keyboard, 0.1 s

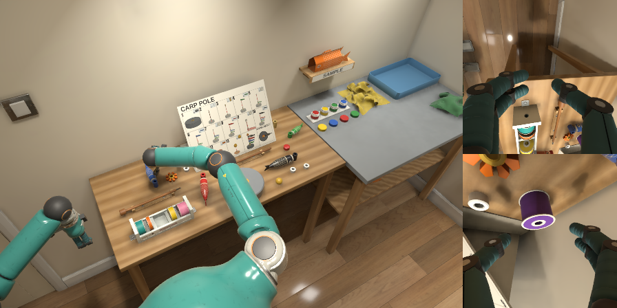R -266 1073 1003, 8 69 72, -96 -14 24, 84, tips 0 -49 146, 12 47 147, -12 57 147. L -498 1029 586, -6 98 21, -48 -21 85, 31, tips 0 25 145, 12 -23 146, -12 -23 147. Base. Camera 1151, 0 73 68, 100 0 0

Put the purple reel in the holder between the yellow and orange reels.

R> d2 f8 w5
